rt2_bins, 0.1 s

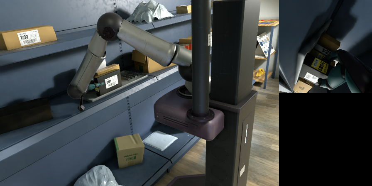R 594 108 872, 4 -98 -18, 100 4 0, 50, tips 15 14 125, 23 79 126, 6 79 125, -10 41 66, -22 39 60. Base. Camera -382 721 1258, 67 -63 -39, -71 -70 -10

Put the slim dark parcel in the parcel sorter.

0 128 128 128 128 128 128 124 128 128 128 128 128 128 128 128 128 128 128 128 128 128 128 128 128 128
